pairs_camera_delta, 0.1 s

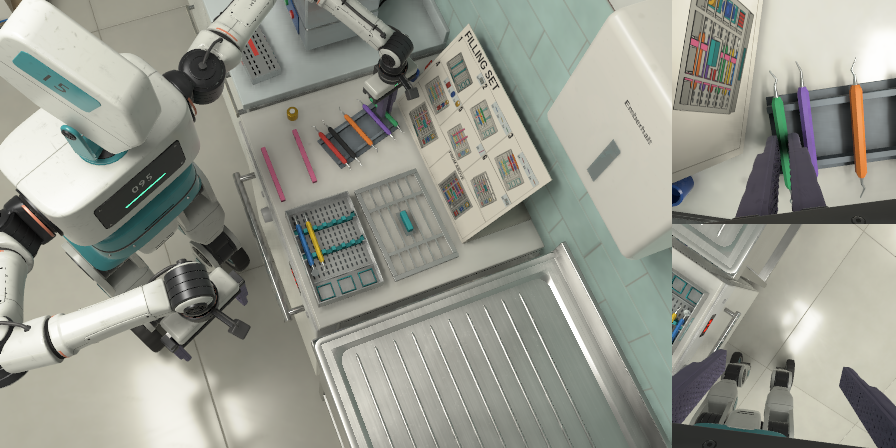R -221 183 1241, -3 35 93, -68 68 -28, 128. L 124 -293 1766, -4 35 94, -78 58 -25, 11. Base. Camera 1576, 3 -35 -93

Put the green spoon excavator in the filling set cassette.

R: position x=+0 y=+0 z=+0 | L: position x=-2 y=-2 z=-23 rotation rx=+0.0 ry=+0.2 rz=+0.5 grip=-11 | base forward=+0 left=+0 turn_left=+0.0
